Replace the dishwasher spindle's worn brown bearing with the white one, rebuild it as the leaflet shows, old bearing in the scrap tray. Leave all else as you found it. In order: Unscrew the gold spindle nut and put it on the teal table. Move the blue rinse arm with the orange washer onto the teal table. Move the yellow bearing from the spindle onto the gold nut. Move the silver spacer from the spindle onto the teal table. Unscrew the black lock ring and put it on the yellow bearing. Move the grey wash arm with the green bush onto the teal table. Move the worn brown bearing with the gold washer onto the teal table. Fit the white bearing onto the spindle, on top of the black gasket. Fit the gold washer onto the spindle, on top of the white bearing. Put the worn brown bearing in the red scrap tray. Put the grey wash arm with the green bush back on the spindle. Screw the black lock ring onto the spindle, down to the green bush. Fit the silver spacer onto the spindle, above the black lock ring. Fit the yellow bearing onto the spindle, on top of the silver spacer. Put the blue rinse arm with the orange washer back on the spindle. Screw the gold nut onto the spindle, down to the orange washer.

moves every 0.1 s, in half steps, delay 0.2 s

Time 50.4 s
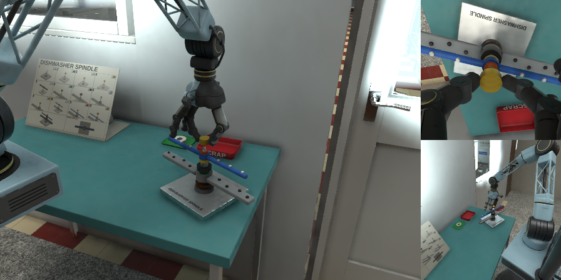C527 R497616485500600500417500556028t500473675i530595676m500524678r470596676e451477405

R543510542500532500500
R541520541500538500500
R538524538500540500500
R535526535501540498500
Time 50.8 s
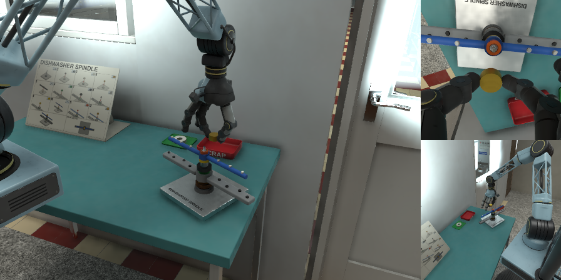C527 R505617492500600499428500570028t500473675i530595676m500524678r470596676e456481411

R534526532501540498500
R530528530501540498500e524526534
R529530530501540498500
R528530527501538498500
